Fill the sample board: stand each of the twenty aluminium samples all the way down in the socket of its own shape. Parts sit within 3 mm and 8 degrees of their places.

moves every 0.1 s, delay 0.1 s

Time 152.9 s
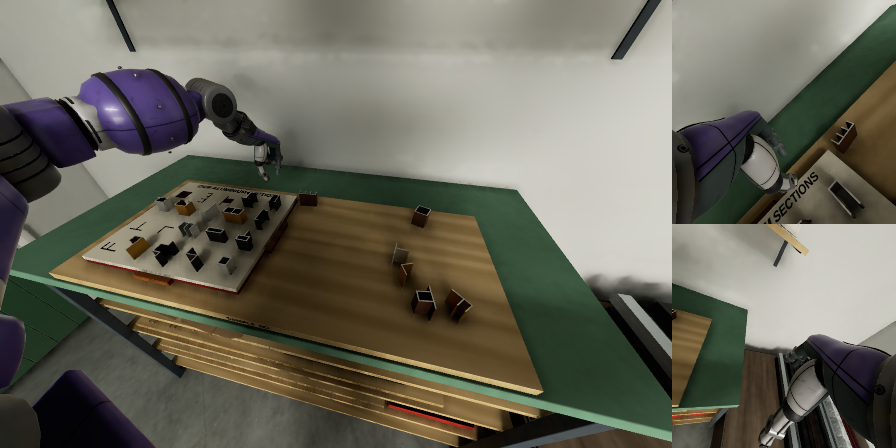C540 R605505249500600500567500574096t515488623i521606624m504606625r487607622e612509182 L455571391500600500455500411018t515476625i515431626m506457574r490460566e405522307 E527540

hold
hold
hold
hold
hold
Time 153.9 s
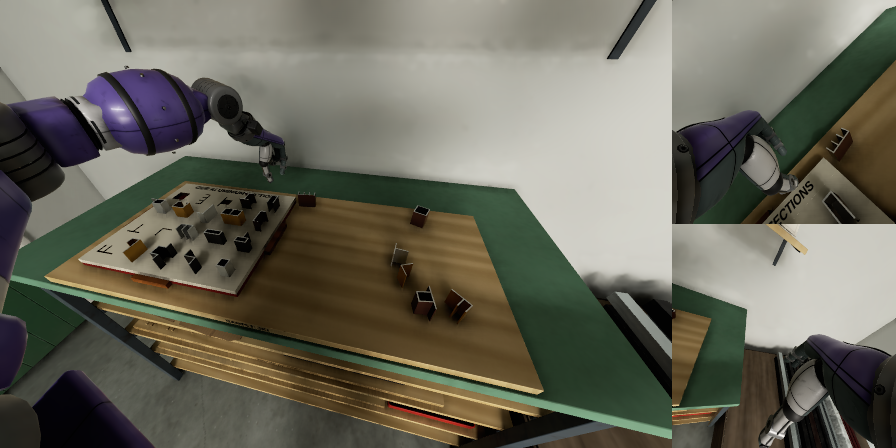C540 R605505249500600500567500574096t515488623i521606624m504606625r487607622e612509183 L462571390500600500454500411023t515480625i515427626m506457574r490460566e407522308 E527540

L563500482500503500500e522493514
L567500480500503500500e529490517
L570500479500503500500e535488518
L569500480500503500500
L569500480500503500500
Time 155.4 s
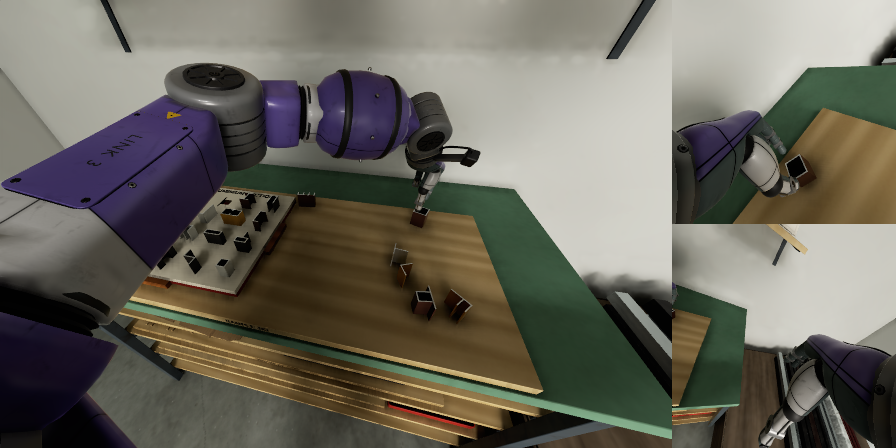C540 R605505249500600500567500574096t515488623i521606624m504606625r487607622e612509183 L553576363499600500443499418025t515481625i515426626m506457574r490460566e467518321 E527540

hold
hold
hold
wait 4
L500504501
L500509501500500499500e500500501
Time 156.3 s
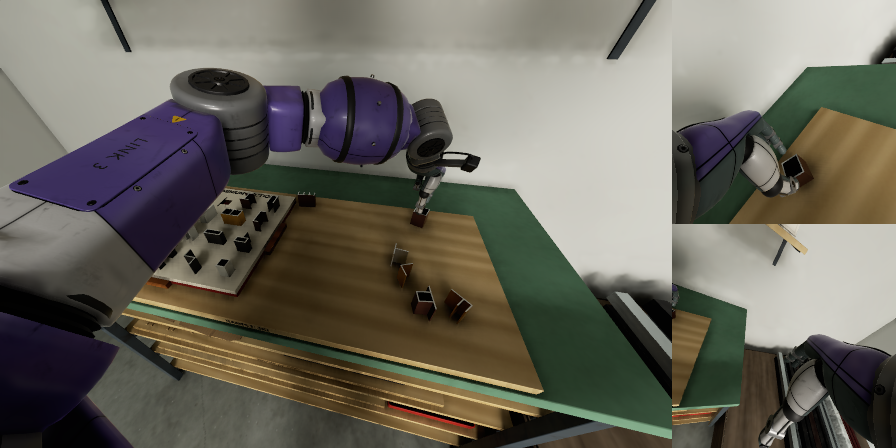C540 R605505249500600500567500574096t515488623i521606624m504606625r487607622e612509183 L553577363500600500443500418025t515481625i515426626m506457574r490460566e467519322 E527540

L500513500e499503500
L500513500
L500512500
L500509500t500495500i500504500
L500505500t500492500i500507500
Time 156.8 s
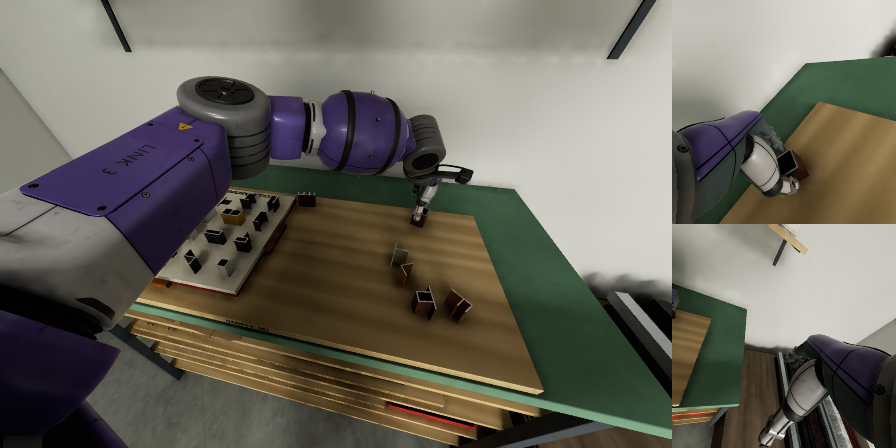C540 R605505249500600500567500574096t515488623i521606624m504606625r487607622e612509183 L553583364500600500443500418024t515480625i515427626m506457574r490460566e467521322 E527540

L500503500i500507500
Lt500494500i500507500
Lt500497499i500504499
Lt501494498i501508498m500500498r500499498
Lt501493498m500500497r500500497
Lt501492498i501508498m500500497r500500497
L500496500m500500497r500500497
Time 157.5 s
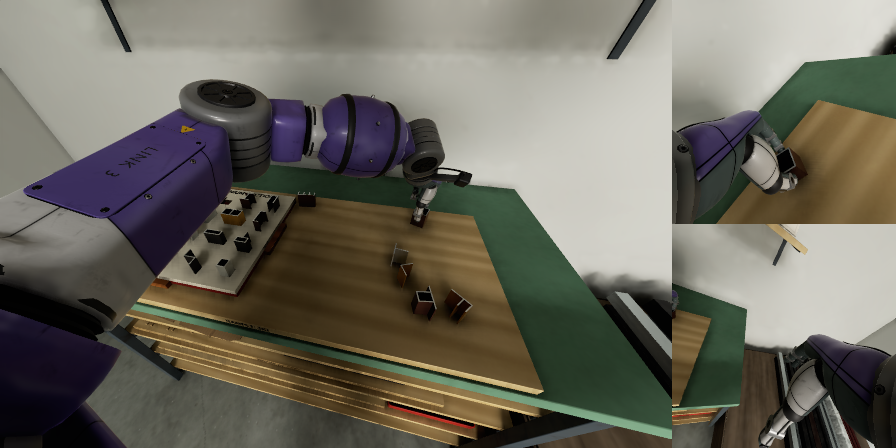C540 R605505249500600500567500574096t515488623i521606624m504606625r487607622e612509183 L553583364500600500443500418016t515475624i515432626m506457572r490460564e467521322 E527540

L500490500
L500481500t500492499m500500497r500499497
L500475500
L500473500
L500477500m500499498
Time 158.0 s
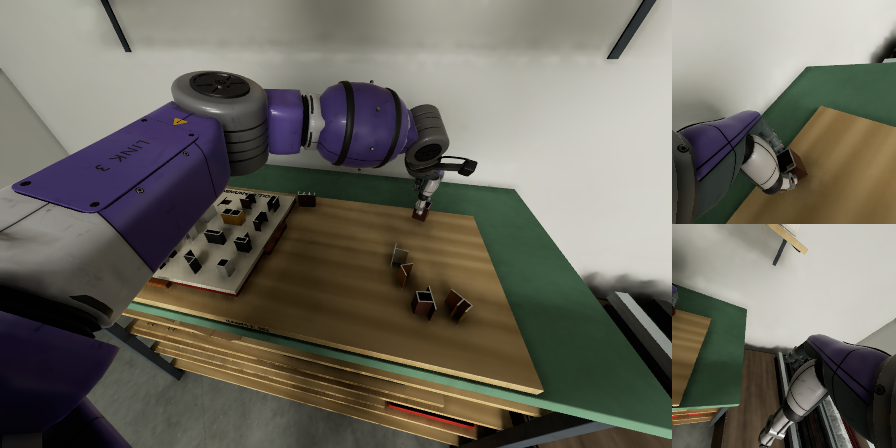C540 R605505249500600500567500574096t515488623i521606624m504606625r487607622e612509183 L553575363500600500443500418016t515475625i515433626m506457568r490459560e467517321 E527540

L500486500e500490498
hold
hold
hold
L495495501
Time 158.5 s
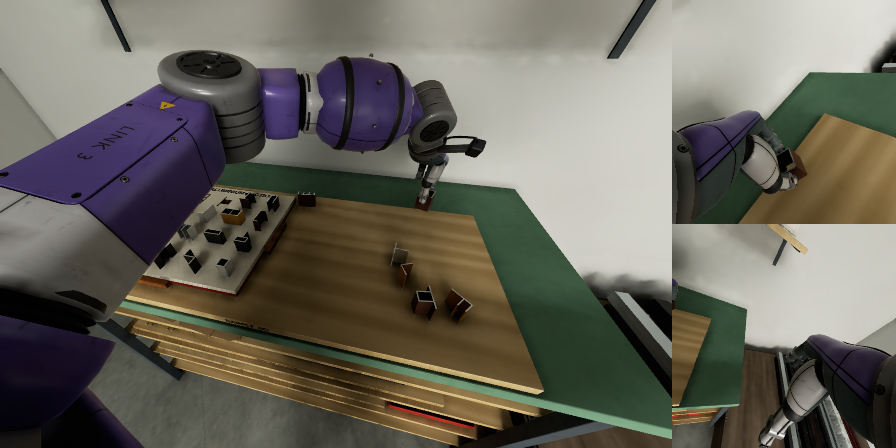C540 R605505249500600500567500574096t515488623i521606624m504606625r487607622e612509183 L553570363500600500443500418016t515475625i515433626m506456566r490459559e467515321 E527540

L487490502
L469488505500498500500
L451491507500496500500
L438495509500495500500e444494499
L431498510500495500500
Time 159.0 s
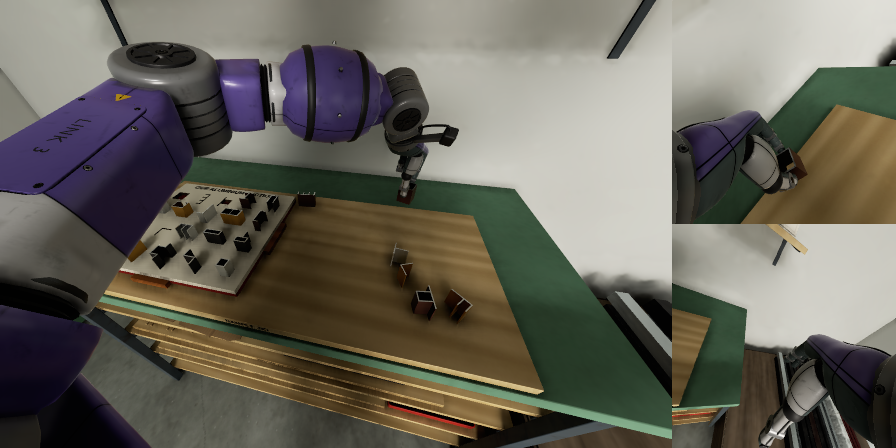C540 R605505249500600500567500574096t515488623i521606624m504606625r487607622e612509183 L534566366500600500447500415016t515475625i515433626m506456566r490459559e449512321 E527540

L430499511499496500500
L430501511499495501500
L430500511499495501500e447505484
L431500510500495500500e449505480
L430499510500495500500e450509477
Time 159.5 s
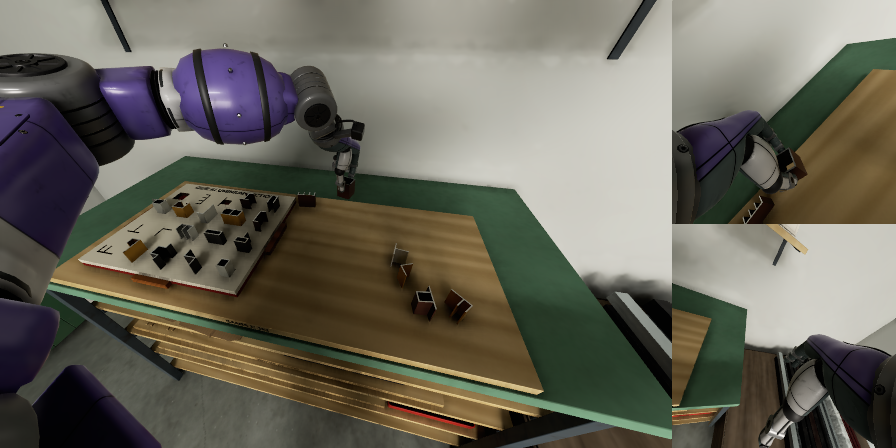C540 R605505249500600500567500574096t515488623i521606624m504606625r487607622e612509183 L498566372501600500455500411016t515475625i515433626m506456566r490459559e420515314 E527540

L430500510500495501500e455513476
L428500511499495501500e460511475
L431501510499495500500
L430499511500495500500
L430500511500495501500
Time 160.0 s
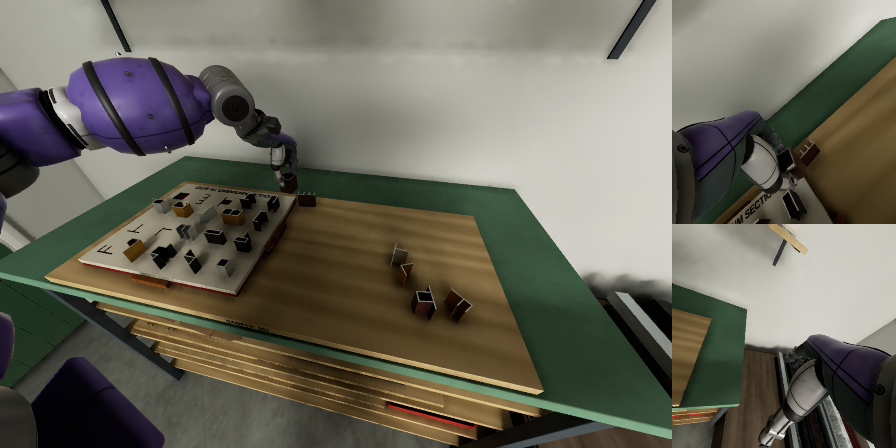C540 R605505249500600500567500574096t515488623i521606624m504606625r487607622e612509183 L462566377501600500463500407016t515475625i515433626m506456566r490459559e399522301 E527540

L430500511500495501500
L428500511499495500500
L429500510500495500500
L430500510500495500500
L430500511500495501500
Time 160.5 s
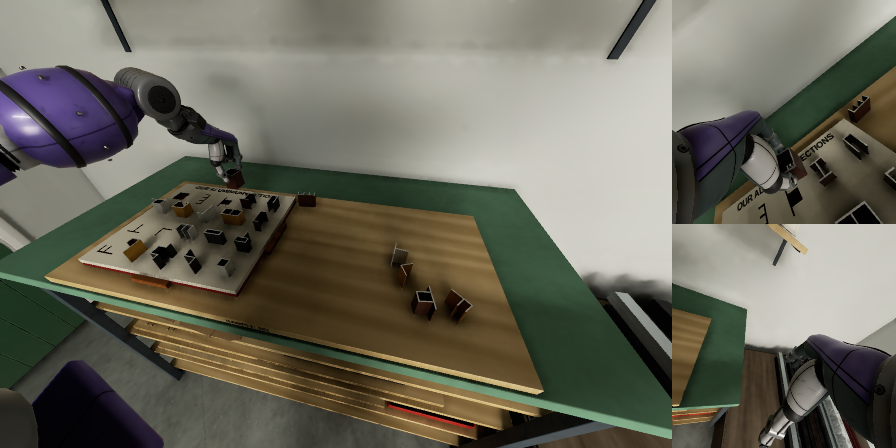C540 R605505249500600500567500574096t515488623i521606624m504606625r487607622e612509183 L426566382501600500471500404016t515475625i515433626m506456566r490459559e390527291 E527540

L430500511500495501500
L430502511500495501500
L433504510500495500500
L448513508500496500500
L463520506
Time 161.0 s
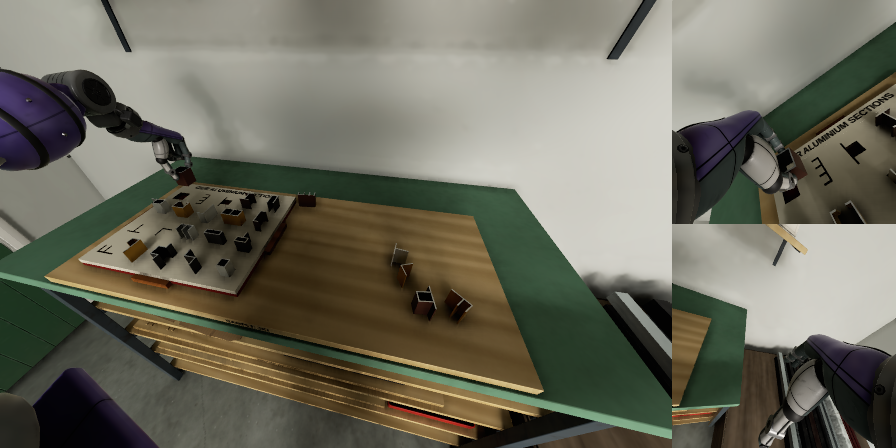C540 R605505249500600500567500574096t515488623i521606624m504606625r487607622e612509183 L392568387501600499479499402016t515475625i515433626m506456566r490459559e390528292 E527540

L482522503500499501500
L493518501
L500511500
L500505500
L500502500
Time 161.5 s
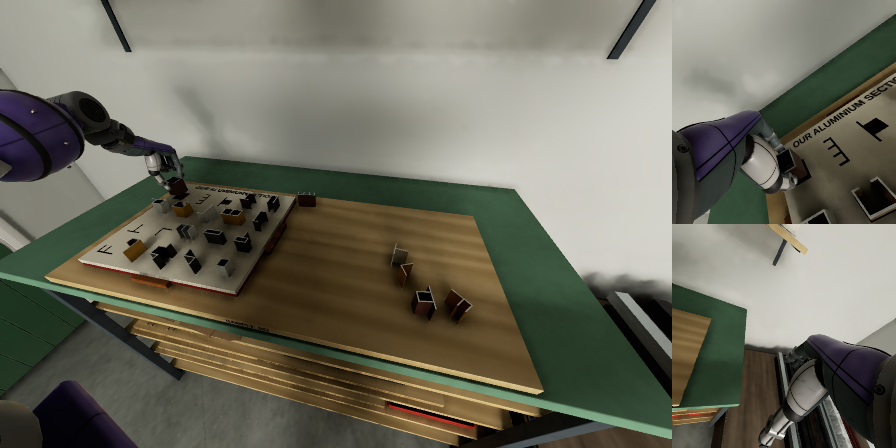C540 R605505249500600500567500574096t515488623i521606624m504606625r487607622e612509183 L388576388501600499480499402016t515475625i515433626m506456566r490459559e391529293 E527540

hold
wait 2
L501502500
L501505500500499500500
L500506500
L500505500
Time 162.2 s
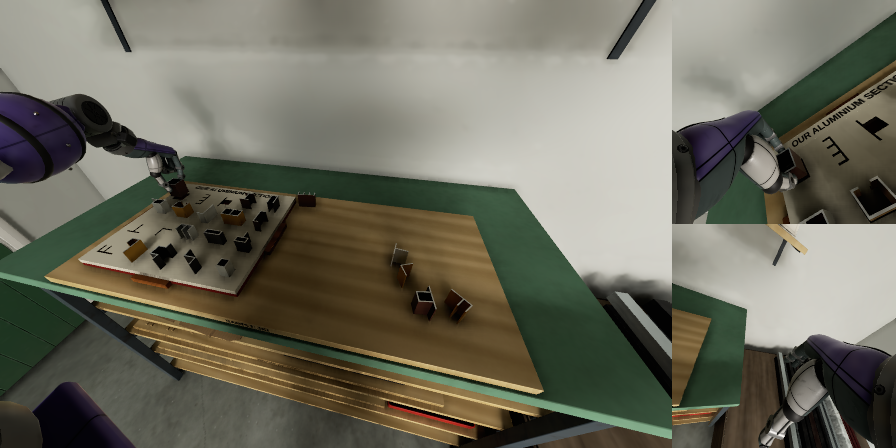C540 R605505249500600500567500574096t515488623i521606624m504606625r487607622e612509183 L388577388501600499480499402016t515475625i515433626m506456566r490459559e391529292 E527540

L500504499
L500504499
L500505500
L500505500
L500505500
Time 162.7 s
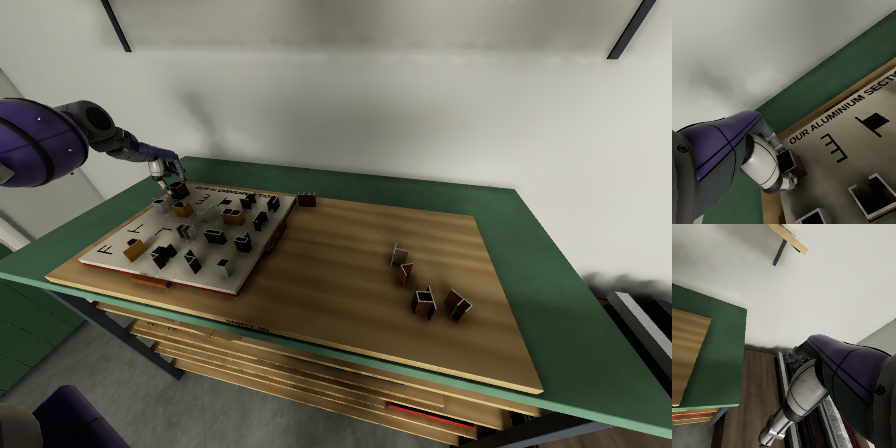C540 R605505249500600500567500574096t515488623i521606624m504606625r487607622e612509183 L388580388501600499481499402016t515475625i515433626m506456566r490459559e391529292 E527540

L500504500
hold
hold
hold
L500501500t501496499i500503499
Lt500499500i500501500
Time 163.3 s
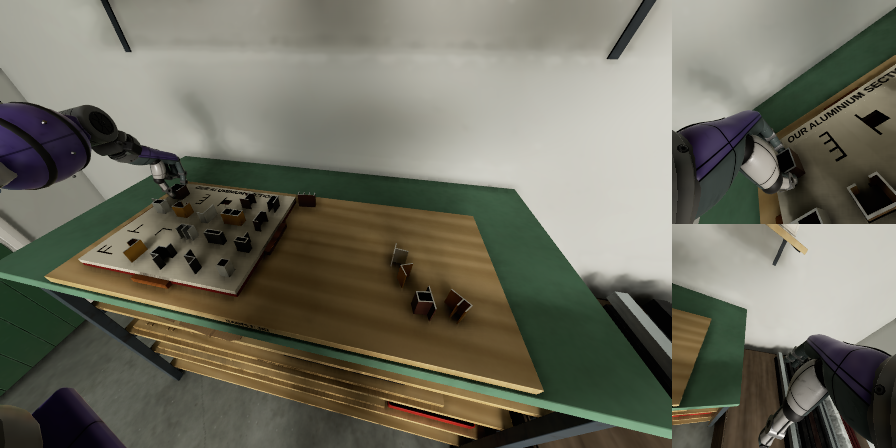C540 R605505249500600500567500574096t515488623i521606624m504606625r487607622e612509183 L388581388501600499481499402017t515475625i515432626m506456566r490459559e391529292 E527540

Lt500501500i500499500
L500501500t500502500i500499500
Lt500503500i500498500
Lt500503500i500497500
Lt500504500i500495500m500500502r500501503
L500493500t500502500i500497500m500501505r500501504
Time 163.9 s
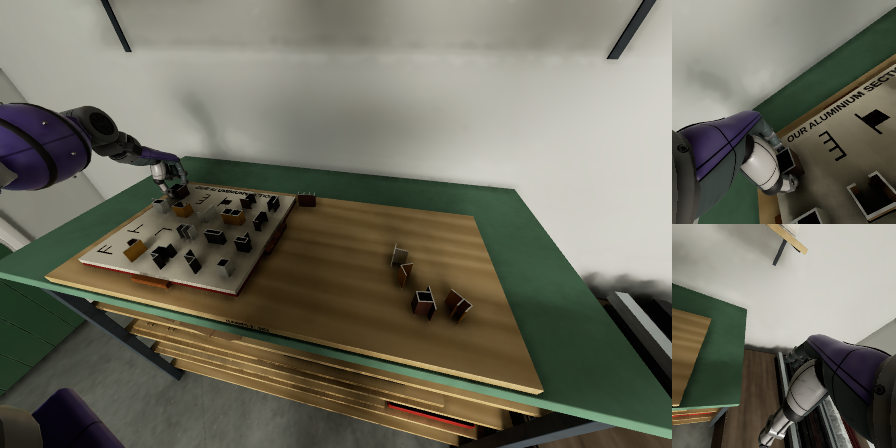C540 R605505249500600500567500574096t515488623i521606624m504606625r487607622e612509183 L388581388501600499480499402022t514479625i515429626m506456566r490459559e391530292 E527540

L501484500m500500506r500501505
L510477499500505500500m500500505
L523475499500511500500m500500502r500500502
L542481498500520500500t500505500i500494500m500500502r500500501
L561489497500528500500t501508500i500492500
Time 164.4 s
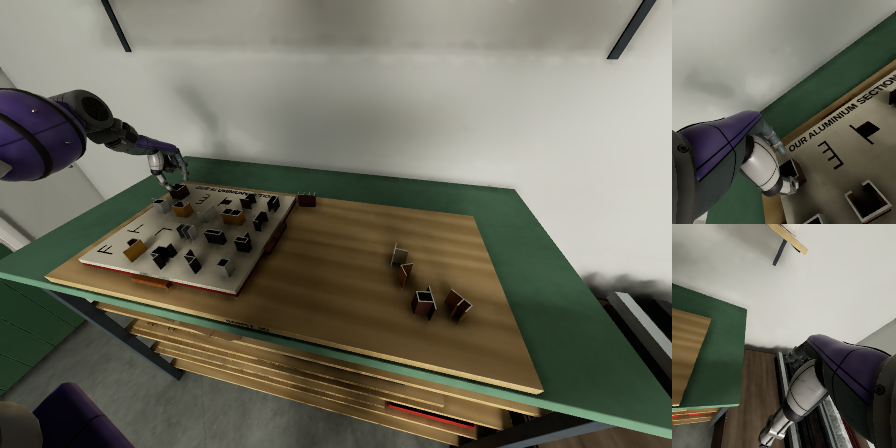C540 R605505249500600500567500574096t515488623i521606624m504606625r487607622e612509183 L394572388500600499471499404025t514481625i515426626m506456573r490460565e391528293 E527540

L571497496500532500500r500500501
L574499496500534500500
L573501496500534500500e519495522
L574500496500534500500e524495525
L573500496500533499500e529495527
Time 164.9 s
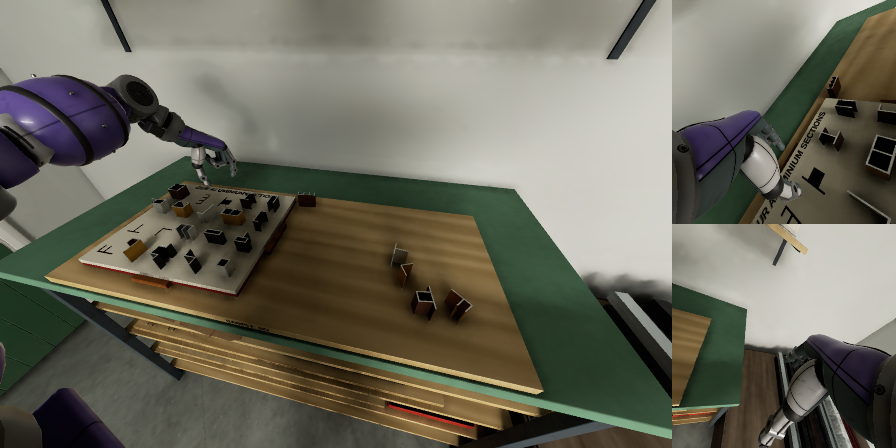C540 R605505249500600500567500574096t515488623i521606624m504606625r487607622e612509182 L430571386499600500423499436036t515488625i515418626m506456574r490460566e399527302 E527540

L571501496500533499500e535497529
L571500497500533499500
L572501496500533500500
L564504496500529500500
L554508497500525500500
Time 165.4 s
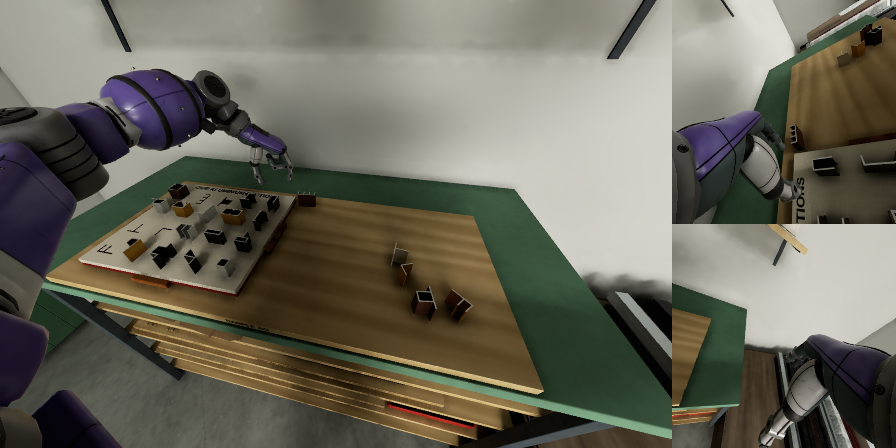C540 R605505249500600500567500574096t515488623i521606624m504606625r487607622e612509183 L466571384500600500401500489036t515488625i515418626m506456574r490460566e421526316 E527540

L535512498500517500500
L519513499500509500500
L506510500
hold
hold
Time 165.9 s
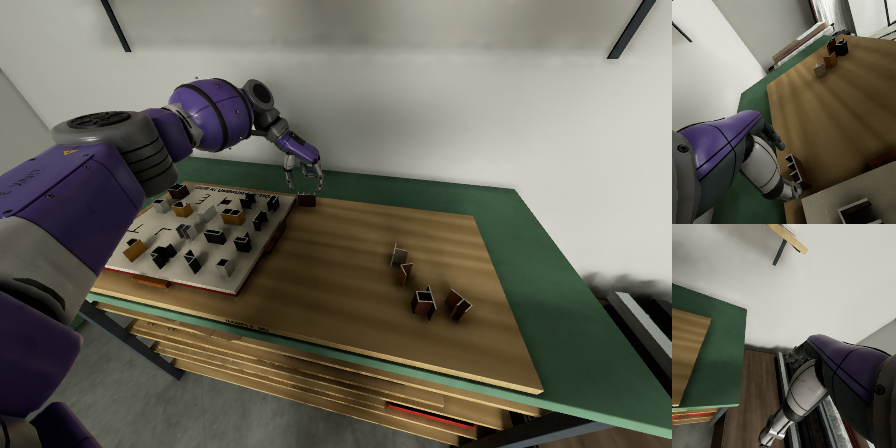C540 R605505249500600500567500574096t515488623i521606624m504606625r487607622e612509183 L479576383500600500400499510036t515488625i515418626m506456574r490460566e431528320 E527540

hold
L500504499500500499500
L500509499
L500514499e498503499
L500515500
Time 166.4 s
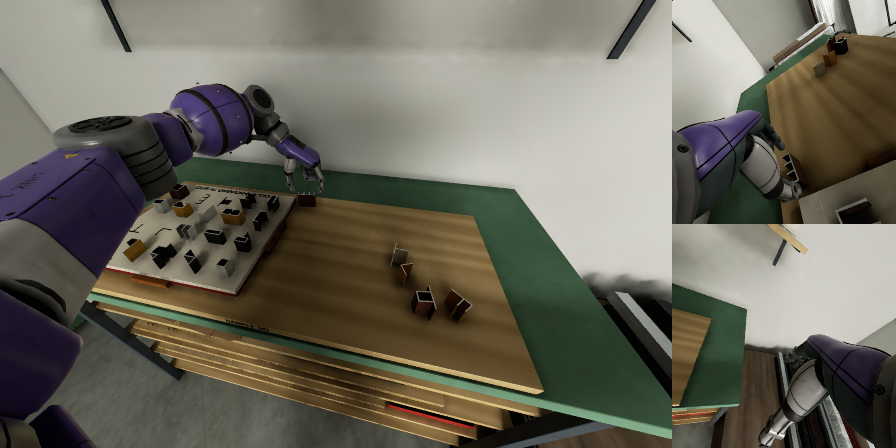C540 R605505249500600500567500574096t515488623i521606624m504606625r487607622e612509183 L480579383501600500400500510036t515488625i515418626m506456574r490460566e431530320 E527540

L500512500
L500509500t500495500i500503500
L500505500t500493500i500505500
hold
Lt500495500i500505500
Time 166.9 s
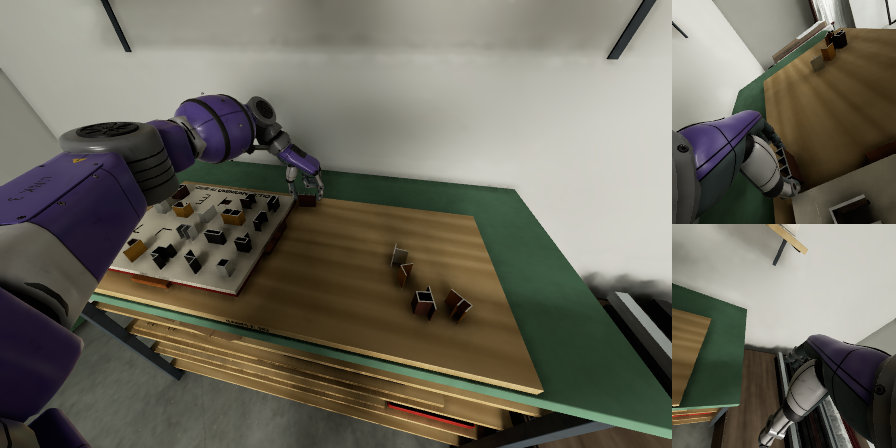C540 R605505249500600500567500574096t515488623i521606624m504606625r487607622e612509183 L479583383500600500400500510029t515483625i515422626m506456574r490460566e431531320 E527540

Lt500501500i500506500
Lt500497499i501505499r500500499
Lt500494499i501505499m500500497r500500497
Lt500492499
L500496500t500492499i500505499m500500497r500500497
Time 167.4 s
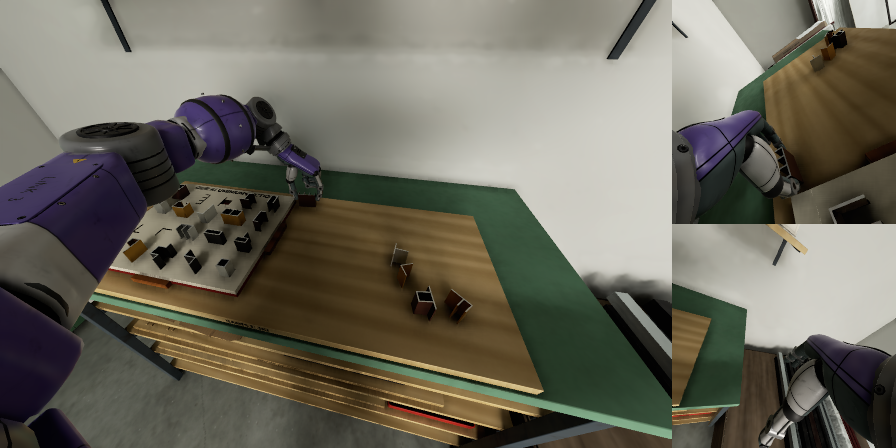C540 R605505249500600500567500574096t515488623i521606624m504606625r487607622e612509183 L479583383500600500400500510028t515483624i515424625m506456572r490460564e431531320 E527540

L500490500i500506499m500500497r500500497
L500481500m500500497
L500475500
L500473500t501494499m500500498r500499498
L500477500
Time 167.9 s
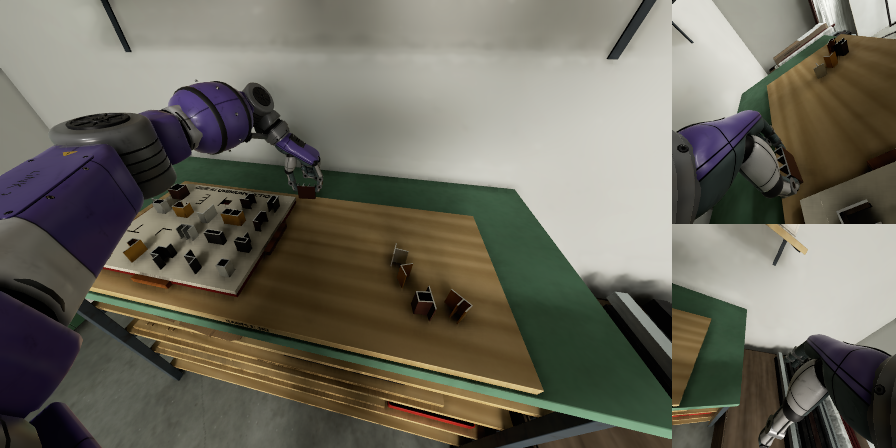C540 R605505249500600500567500574096t515488623i521606624m504606625r487607622e612509183 L479574383501600500400501510027t515482624i515424625m506456568r490460560e431527320 E527540

L500486500
hold
hold
hold
L495495500500498500500
L488491501500493500500
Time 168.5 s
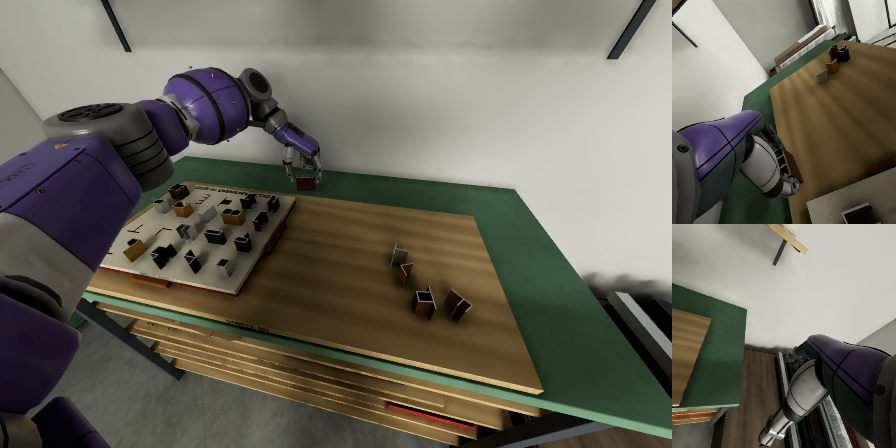C540 R605505249500600500567500574096t515488623i521606624m504606625r487607622e612509183 L479570383500600500400500509027t516482624i515424625m506456567r490459559e430526320 E527540

L471489501500484500500e466492486
L455492501500475500500
L440495500500467500500
L434498501500463500500
L431499501500461499500
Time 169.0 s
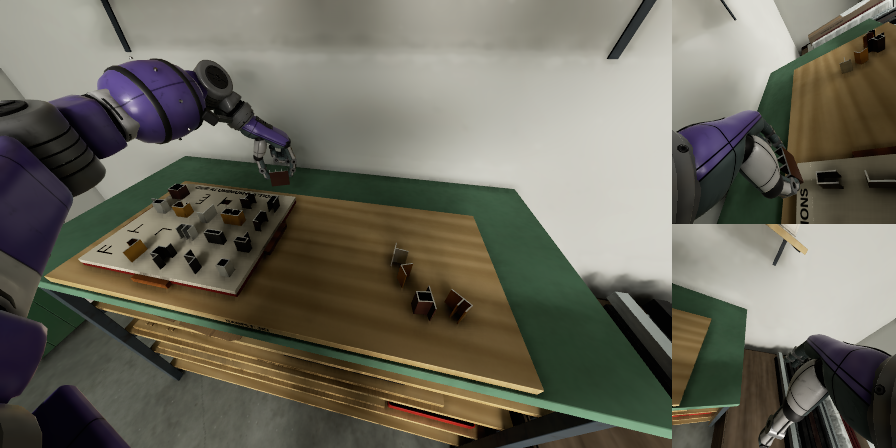C540 R605505249500600500567500574096t515488623i521606624m504606625r487607622e612509183 L456566383500600500407500464027t516482624i515424625m506456567r490459559e408524309 E527540

L431500501500461499500
L433500501500462500500
L432500501499461500500
L433502501500461500500
L436505501500463500500
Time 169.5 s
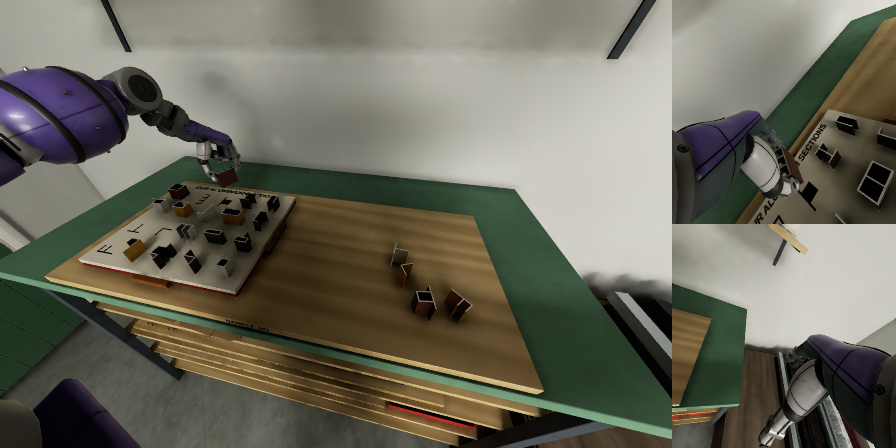C540 R605505249500600500567500574096t515488623i521606624m504606625r487607622e612509183 L421567384501600500451501413027t516482624i515424625m506456567r490459559e391528292 E527540

L451513501500472500500
L470521501500483500500
L485522500500491500500
L495517500
L500510500
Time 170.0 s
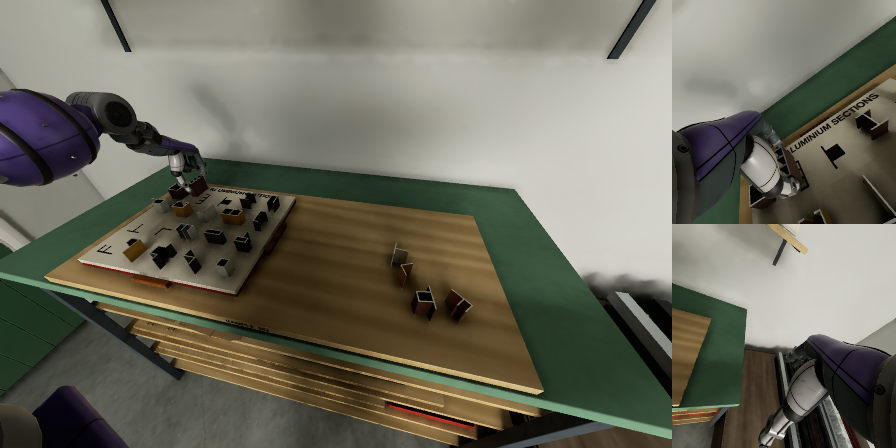C540 R605505249500600500567500574096t515488623i521606624m504606625r487607622e612509183 L405575384501600501479501402027t516482624i515424625m506456567r490459559e387530287 E527540

L501505500
L501502500500500501500
hold
L500500500t499494499m500500499r500499500
hold
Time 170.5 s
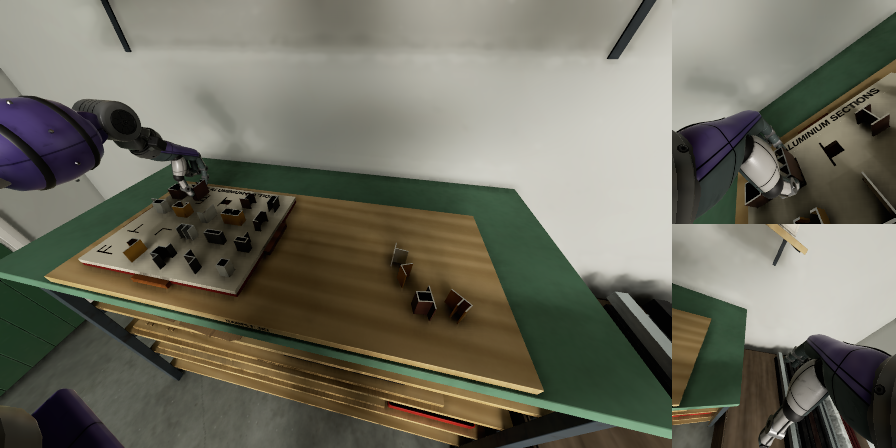C540 R605505249500600500567500574096t515488623i521606624m504606625r487607622e612509183 L406576384500600501479501402027t515482624i515424625m506456567r490459559e387530287 E527540

hold
L500502500
L500505500500501500500
L500506500
L500505500
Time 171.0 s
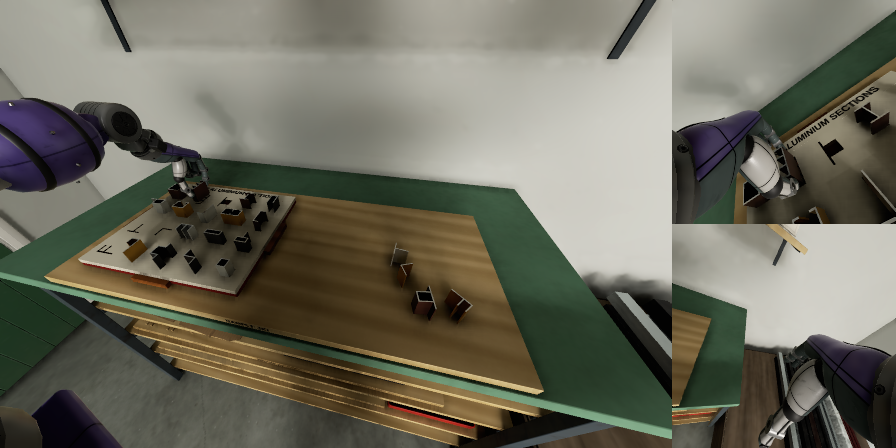C540 R605505249500600500567500574096t515488623i521606624m504606625r487607622e612509183 L406578384500600501478501402027t514482624i515424625m506456566r490458559e387530287 E527540

L500504500
L500504500
L500505500
L500506500
L500505500
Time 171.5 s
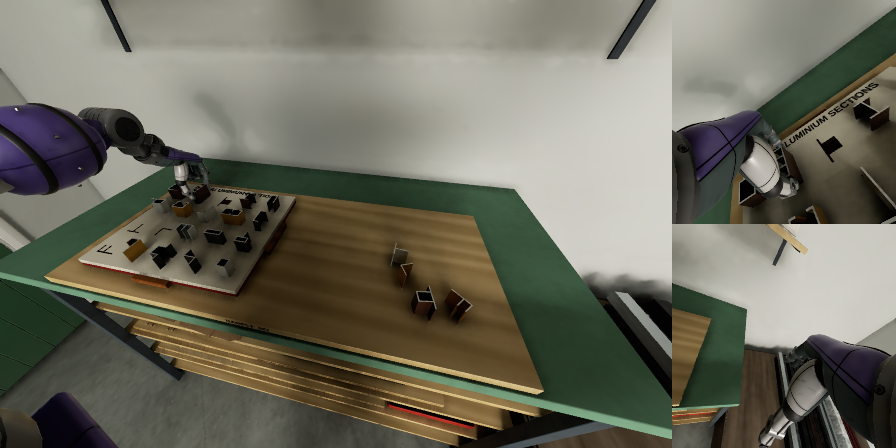C540 R605505249500600500567500574096t515488623i521606624m504606625r487607622e612509183 L406580384500600501478501402027t514482624i515424625m506456566r490458559e387530287 E527540

L500504500
Lt501494500
L500501500
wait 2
L500501500t500497500i500503500
L500502500t500500499i500501500
Lt500501500i500499500
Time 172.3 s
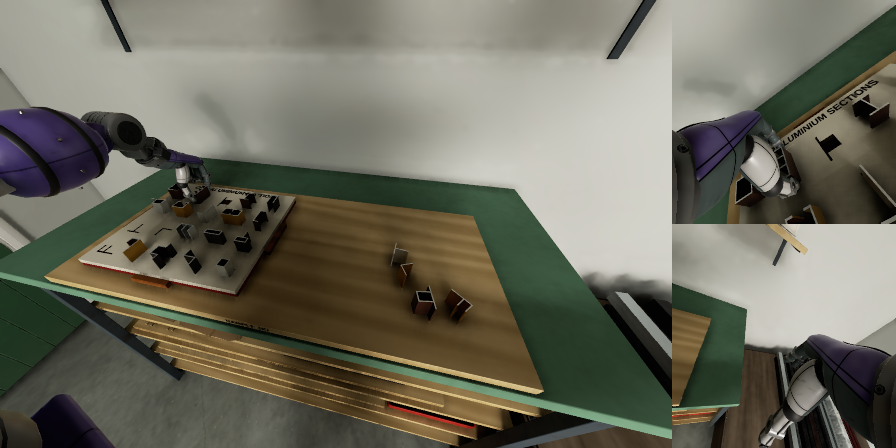C540 R605505249500600500567500574096t515488623i521606624m504606625r487607622e612509183 L406581384500600501478501402028t515482625i515424625m506456566r490458559e387530287 E527540

Lt500502500i500498500
Lt500502500i500498500
Lt500503500i500497500
Lt500504500i500497500m500500502r500501502
L500493500m500500505r500501504
L500485500m500500506r500501505
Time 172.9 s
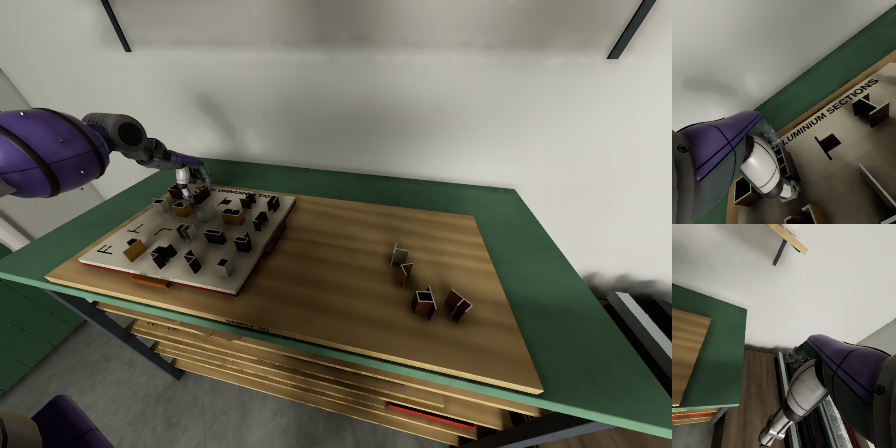C540 R605505249500600500567500574096t515488623i521606624m504606625r487607622e612509183 L406582384500600500478501402035t514487624i514420625m506456567r490459560e387530287 E527540

L508477497m500500505r500501504
L519474492t501498500i501501500m500500504r500501503
L538479484500501500500t501492500i501507500
L554488477500502500500t500488500i500512500
L564496473499502500500t500489500i500512500
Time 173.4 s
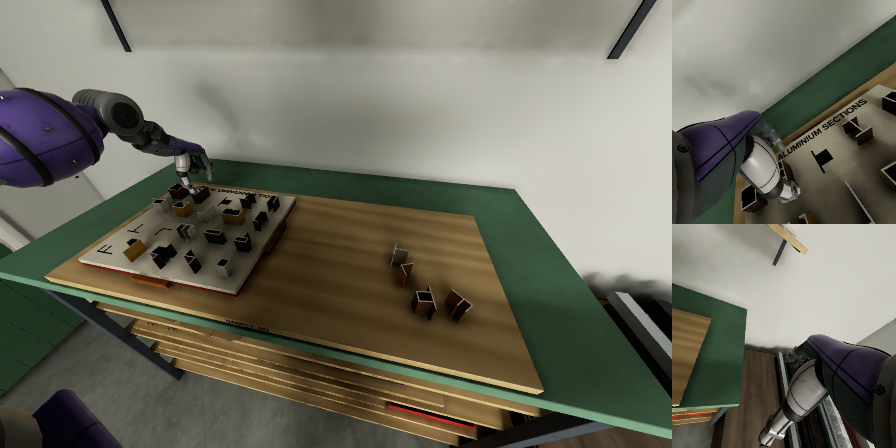C540 R605505249500600500567500574096t515488623i521606624m504606625r487607622e612509183 L416571379500600501477501403029t515484625i515423625m506456574r490460566e386530285 E527540

L568499472499502500500t500490500i500512500
L570500471499503500500t500490500i500505500
L569500471t500496500i500505500
L569500471500502499500t500496500i500504500
Re500500501 L568500471500502499500t500498499i500504499m500500499e519494526
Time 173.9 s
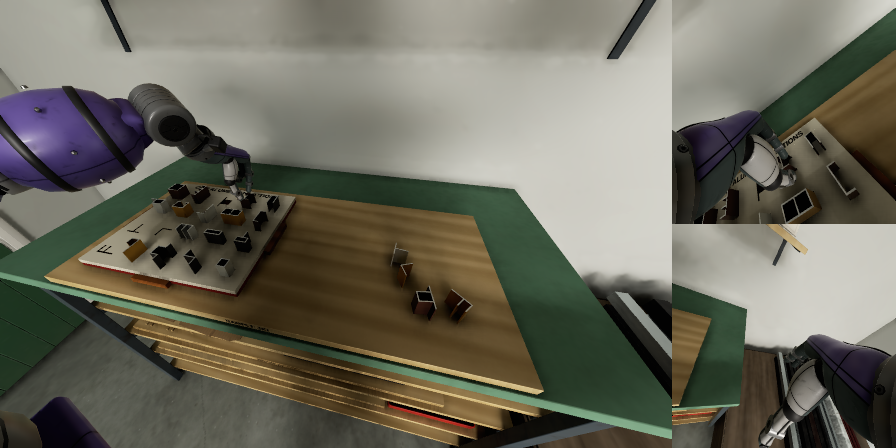C540 R605505249500600500567500574096t515488623i521606624m504606625r487607622e612509183 L451571365500600500474500404009t515470625i515437626m507456574r490460566e390529291 E527540

L569500471499503500500t500499500i500501500m499500500
L567500472t500498500i500502500
L569501471499502500500t500496499i500504499m500500498r500499498
L568500472500502499500t500499500i500499500m501500500r500499500e543491536
L568500472500503499500i500498500m500500501r500500501e552489535
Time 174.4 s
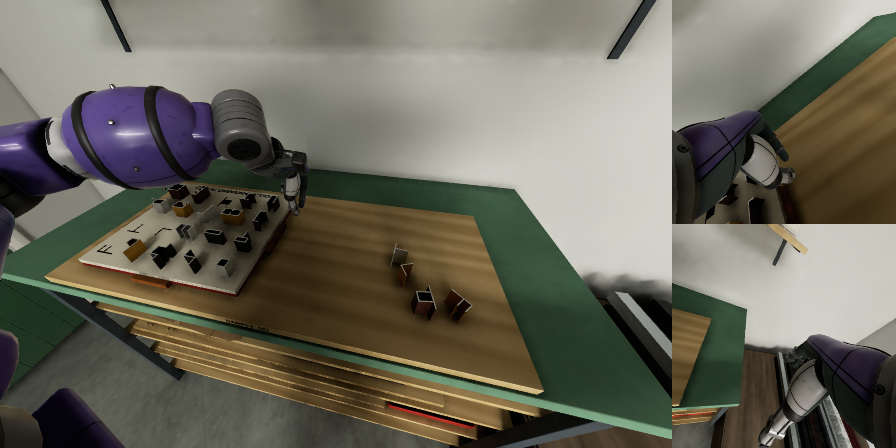C540 R605505249500600500567500574096t515488623i521606624m504606625r487607622e612509183 L486571350500600500470500405002t515466624i516442625m506456573r490460565e407525309 E527540

L567500472m500500501e557490532
L568500471500502500500e563492528
L566500472500502500500
L560504474500502500500
L552508477500502500500
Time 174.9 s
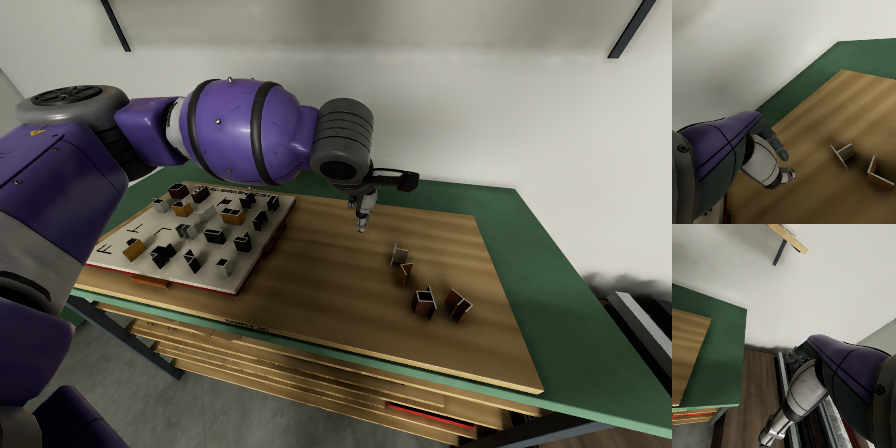C540 R605505249500600500567500574096t515488623i521606624m504606625r487607622e612509183 L520571336500600500466500406005t515467624i516439625m506456574r490460566e439521322 E527540

L536511485e539503505
L519512492500501499500e519504502
L506510497e505504501
L501506499e502503500
hold
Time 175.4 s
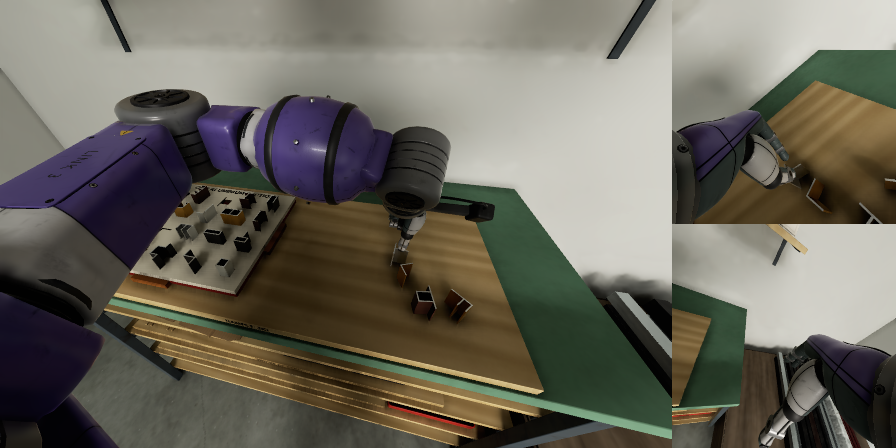C540 R605504249500600500567500574096t515488623i521606624m504606625r487607622e612509183 L533575330500600500465500406005t515467624i516439625m506456574r490460566e450523323 E527540

hold
hold
hold
L500503500
L500508500
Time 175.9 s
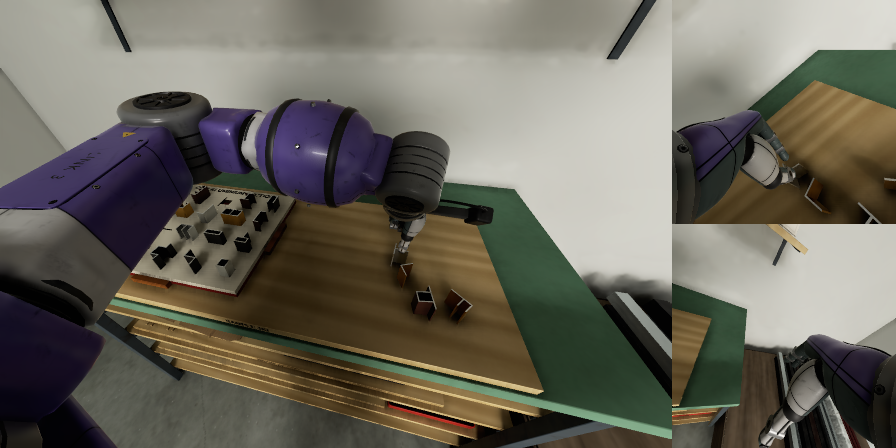C540 R605505249500600500567500574096t515488623i521606624m504606625r487607622e612509183 L533577330500600500465500406005t515467624i516439625m506456574r490460566e450524323 E527540

L500513500
L500515500
L500513500
L500509500t500497500i500501500
L500505500t500495500i500503500
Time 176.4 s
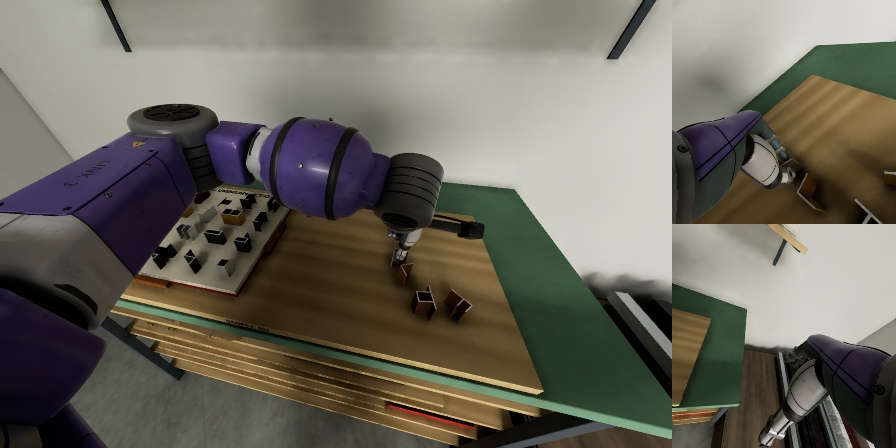C540 R605505249500600500567500574096t515488623i521606624m504606625r487607622e612509183 L533583330500600500465500406004t515467624i516439625m506456574r490460566e450527323 E527540

Lt500495500
L500501500t500495500i500504500
Lt500495500
Lt500495500i501504501
Li501504501
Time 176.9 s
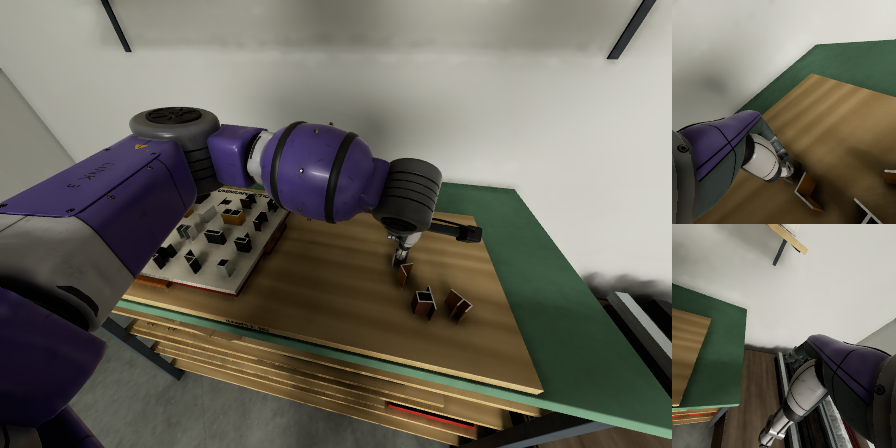C540 R605505249500600500567500574096t515488623i521606624m504606625r487607622e612509183 L533583330500600500465500406000t515459625i516444626m506456574r490460566e450528323 E527540

L500499500t500499500
L500496500t500495498i500505497m500500499r500500499
L500491500m500500497r500500497
L500482500t501492498i501506498
L500475500t501493499m500500497r500500497e499484499
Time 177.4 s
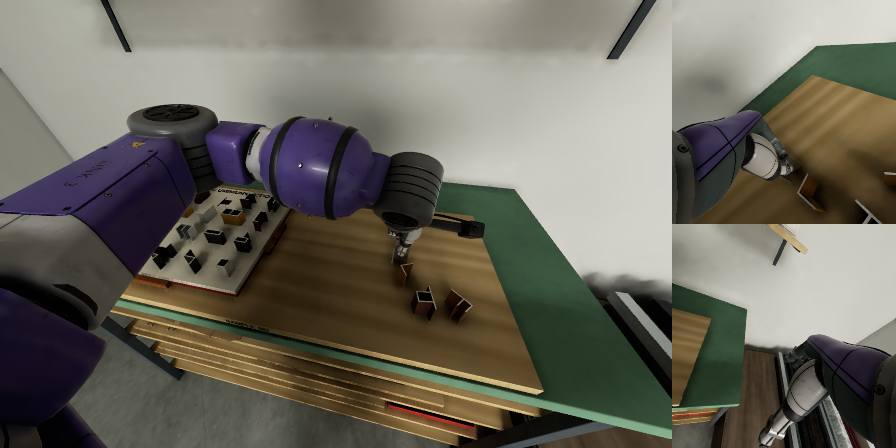C540 R605505249500600500567500574096t515488623i521606624m504606625r487607622e612509183 L533580330500600500465500406000t515458624i516445626m506456572r490460564e450526323 E527540

L500473500m500500497
L500476500r500499498
L500486500
hold
L500499500499500500500
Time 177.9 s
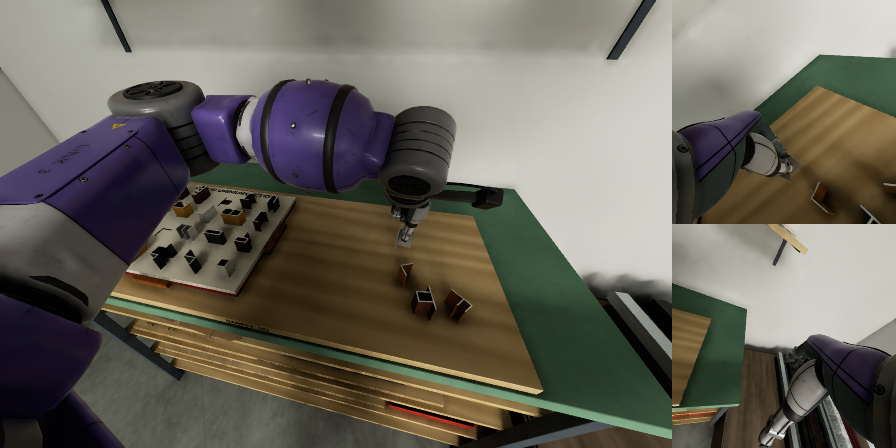C540 R605505249500600500567500574096t515488623i521606624m504606625r487607622e612509183 L533570330500600500465500406000t515457625i517445626m506456569r490459561e450521323 E527540

hold
hold
L495495501500498500500
L487490503501495500500
L469489505501489500500
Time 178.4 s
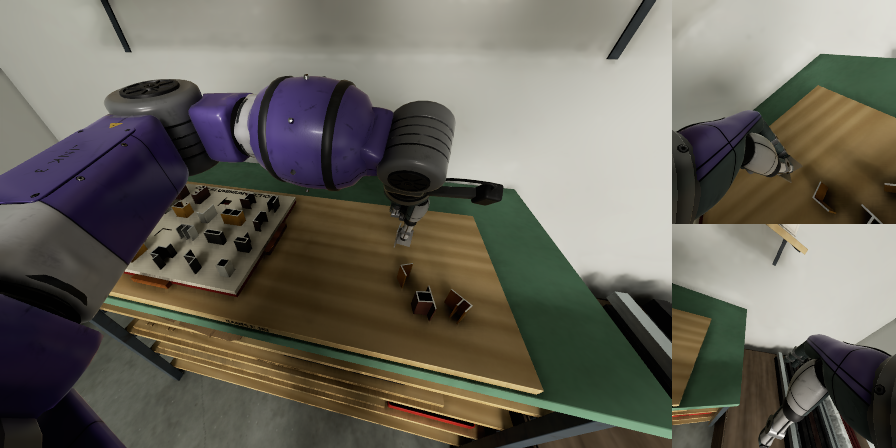C540 R605505249500600500567500574096t515488623i521606624m504606625r487607622e612509183 L531568330500600500468500405000t515457625i517445626m506456569r490459561e448520323 E527540

L451492507501484501500e465496495
L437495509501479501500e454498492
L431498510501476500500e449500488
L428500511500475501500e449502484
L429500511500475501500e450504481
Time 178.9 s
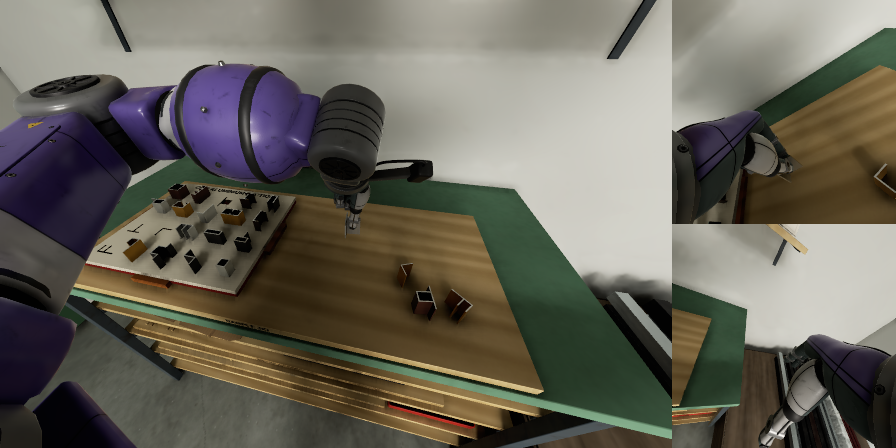C540 R605505249500600500567500574096t515488623i521606624m504606625r487607622e612509183 L501566335500600502503502400000t515457625i517445626m506456569r490459561e426519318 E527540

L427501510501475501500e451508477
L427500510501475501500e452508473
L428501510501475502500e455508471
L429500511500475502500
L429500511500475502500
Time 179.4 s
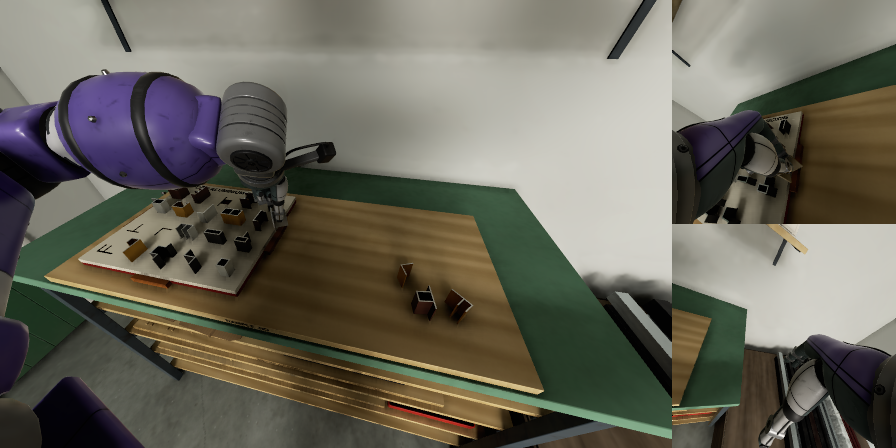C540 R605505249500600500567500574096t515488623i521606624m504606625r487607622e612509183 L464566340498600503545503411000t515457625i517445626m506456569r490459561e402524304 E527540

L429500511501476501500
L429500511501476501500
L428500511501475502500
L429500511500475502500
L429500511500475502500t502494498m500500499r500500499
